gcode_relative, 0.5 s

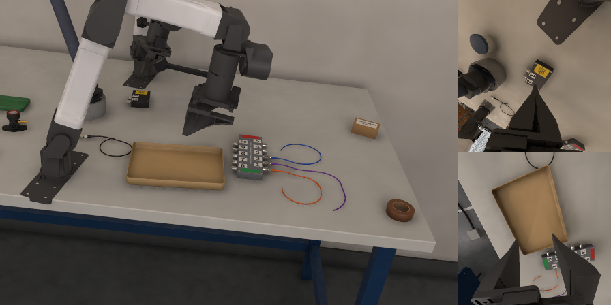R 325 -188 125, -13 2 -99, -9 100 3, 63. L 111 139 92, -17 -24 -96, 85 46 -26, 0. Camera 553 -1230 693, -11 85 -51, 98 19 11

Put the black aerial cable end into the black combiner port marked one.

T2 G91 G1 X-4.8 Y1.3 Z-23.2 A12.2 B-4.8 C-11.0 S74.6
